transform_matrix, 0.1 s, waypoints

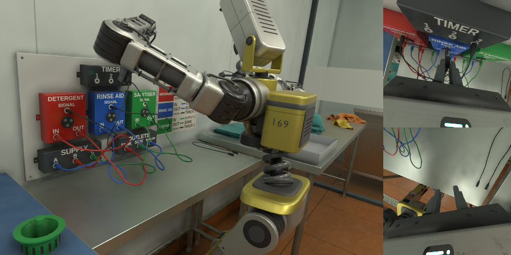R 298 -307 278, 13 34 -93, 41 -87 -26, 30. L 503 159 386, 50 -2 -87, -5 -100 -1, 12. Base. Camera -264 831 460, 54 -81 -24, -82 -57 8
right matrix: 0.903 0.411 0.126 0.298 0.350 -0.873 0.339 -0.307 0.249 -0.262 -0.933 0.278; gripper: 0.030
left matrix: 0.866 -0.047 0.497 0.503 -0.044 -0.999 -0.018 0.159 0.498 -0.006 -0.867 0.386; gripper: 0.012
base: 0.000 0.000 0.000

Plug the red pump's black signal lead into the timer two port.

right matrix: 0.902 0.412 0.130 0.298 0.349 -0.873 0.340 -0.306 0.254 -0.262 -0.931 0.278
left matrix: 0.863 -0.073 0.500 0.517 -0.064 -0.997 -0.035 0.153 0.502 -0.002 -0.865 0.381; gripper: 0.000
